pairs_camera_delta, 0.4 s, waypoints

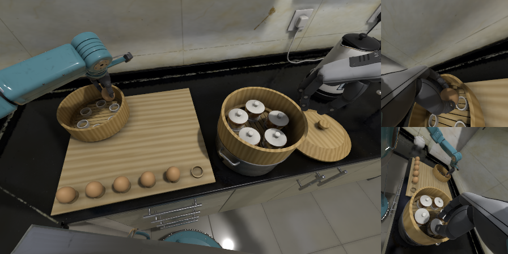R 282 -45 384, 0 58 82, -88 -38 27, 18, tips 15 30 124, 21 64 125, 4 63 125. L -304 -132 614, 0 58 81, 74 54 -39, 32, tips 15 -22 125, 21 -69 125, 3 -69 125. Base. Head 6 54. Camera 534, 0 -58 -81

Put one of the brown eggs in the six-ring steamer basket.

R: position x=+0 y=+0 z=+0 rotation rx=+0.3 ry=+0.1 rz=-0.4 grip=-1 thumb thumb_x=+1 thumb_y=+0 thumb_z=+0 index index_x=+0 index_y=+0 index_z=+0 middle middle_x=+0 middle_y=-1 middle_z=+0 | L: position x=+0 y=+18 z=+26 rotation rx=+0.3 ry=+0.0 rz=+0.1 grip=-14 thumb thumb_x=+1 thumb_y=-11 thumb_z=-2 index index_x=+0 index_y=+7 index_z=-1 middle middle_x=+1 middle_y=+4 middle_z=-1 | base forward=+0 left=+0 turn_left=+0.0
